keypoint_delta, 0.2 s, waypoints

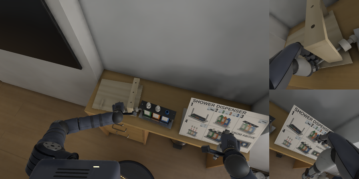R 334 852 144, 0 100 0, 42 0 91, 96, tips 15 -12 123, 21 106 124, 4 106 125, -13 107 122, -28 104 102. L -150 1156 429, 1 100 0, 10 0 -99, 0, tips 15 -39 125, 24 -54 126, 6 -54 125, -10 -42 56, -22 -42 51. Base. Camera 1995, -5 89 46, 100 6 0

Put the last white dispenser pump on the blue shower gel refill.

R500500500 L500500499500500506501500497t502483494i498511496m500506497r500500500l501501500 B500500500
